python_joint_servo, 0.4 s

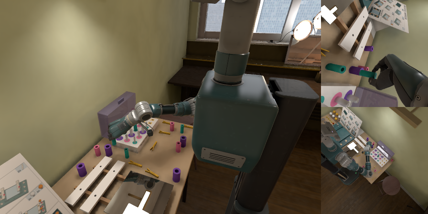R joints 21 42 -40 121 24 -54 -30, 531 -93 130, 65 -23 -72, 33 94 0, 8, tips 16 29 124, 16 60 125, 7 45 63, -10 42 56, -22 42 51. Torso joints 755. Base. Camera 66 455 687, 31 -81 -49, -94 -35 -1
arm.servo_j([0.363, 0.730, -0.697, 2.106, 0.411, -0.939, -0.527])
arm.gripper.move(0.008)
arm.move_thumb(0.016, 0.029, 0.124)
arm.move_index(0.016, 0.060, 0.125)
arm.move_middle(0.007, 0.045, 0.063)
arm.move_ring(-0.010, 0.042, 0.056)
arm.move_little(-0.022, 0.042, 0.051)
torso.move(0.755)
base.move(0.000, 0.000, 0.000)

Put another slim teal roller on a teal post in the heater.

arm.servo_j([0.334, 1.034, -0.611, 2.067, 0.713, -0.709, -0.631])
arm.gripper.move(0.000)
arm.move_thumb(0.016, 0.041, 0.122)
arm.move_index(0.018, 0.050, 0.122)
arm.move_middle(0.006, 0.044, 0.064)
arm.move_ring(-0.010, 0.043, 0.055)
arm.move_little(-0.021, 0.041, 0.052)
